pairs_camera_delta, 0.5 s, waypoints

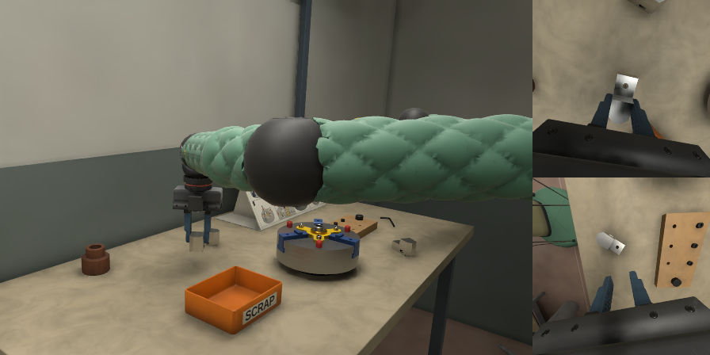R 404 53 1278, -4 98 20, -91 -12 40, 30. L -166 144 1067, -5 98 20, 100 5 -1, 32. Base. Camera 451, 5 -98 -21

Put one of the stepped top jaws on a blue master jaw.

R: position x=+1 y=+0 z=+0 | L: position x=+138 y=-61 z=+38 rotation rx=+0.4 ry=+2.2 rz=+0.8 grip=-32 | base forward=+0 left=+0 turn_left=+0.0
